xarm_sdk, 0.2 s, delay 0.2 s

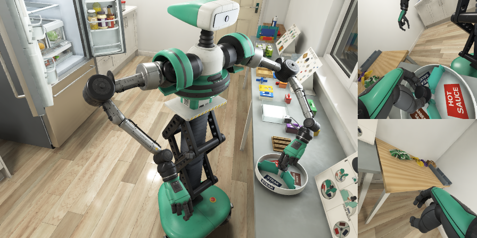R 348 -404 137, 18 -3 -98, 97 -17 18, 29, tips 15 25 124, 23 69 125, 7 69 126, -10 40 66, -22 39 60. L 440 165 106, 0 -1 -100, 0 100 -1, 26, tips 17 -24 125, 24 -66 125, 6 -65 124, -11 -43 56, -22 -42 50. Base. Camera 739 -776 943, -62 53 -58, 64 77 2
right.set_servo_cartesian([348.4, -403.8, 137.4, 169.6, -0.1, 79.9])
right.set_gripper_position(261)
right.move_thumb(15.1, 24.7, 124.2)
right.move_index(23.3, 68.9, 125.5)
right.move_middle(6.5, 69.3, 125.5)
right.move_ring(-9.7, 40.0, 65.7)
right.move_little(-21.7, 39.0, 59.6)
left.set_servo_cartesian([440.4, 165.0, 106.1, -179.3, -0.2, -179.8])
left.set_gripper_position(233)
left.move_thumb(16.8, -24.0, 124.8)
left.move_index(23.9, -65.9, 125.0)
left.move_middle(5.5, -64.7, 124.0)
left.move_ring(-10.5, -43.0, 55.6)
left.move_little(-21.9, -41.8, 50.4)
base.move(0.0, 0.0, 0.0)

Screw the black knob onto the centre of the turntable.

right.set_servo_cartesian([349.3, -404.7, 136.3, 169.7, -0.1, 79.9])
left.set_servo_cartesian([440.1, 157.1, 104.5, -178.2, 0.4, -232.3])
left.set_gripper_position(100)
left.move_thumb(15.5, -39.9, 120.9)
left.move_index(22.7, -61.5, 123.9)
left.move_middle(5.7, -62.0, 123.2)
left.move_ring(-10.8, -43.3, 55.2)
left.move_little(-21.0, -41.0, 50.9)
base.move(-0.1, 0.1, 0.0)
